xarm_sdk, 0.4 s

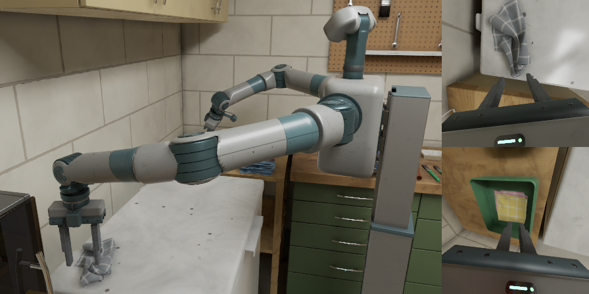R 734 -332 136, 41 -28 -87, -1 95 -31, 19. L 636 624 81, 0 0 -100, -88 -48 0, 62. Base. Camera -35 1243 665, 38 -87 -30, -91 -40 1
right.set_servo_cartesian([734.0, -332.0, 136.3, -160.4, 22.6, -171.7])
right.set_gripper_position(126)
left.set_servo_cartesian([635.7, 624.4, 80.6, 179.9, -0.1, -61.1])
left.set_gripper_position(410)
base.move(0.0, 0.0, 0.0)

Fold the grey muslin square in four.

right.set_servo_cartesian([717.5, -316.4, 162.4, -172.1, 23.6, -186.4])
right.set_gripper_position(146)
left.set_servo_cartesian([637.0, 625.0, 61.9, 179.9, -0.2, -72.4])
base.move(0.0, -0.1, 0.0)
